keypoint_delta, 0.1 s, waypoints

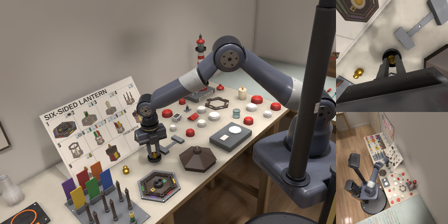R -120 737 904, 0 100 0, 94 0 34, 20. Base. Camera 772, -4 52 85, 100 8 0

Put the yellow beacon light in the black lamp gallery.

R500500500491500497509500503 B500500500
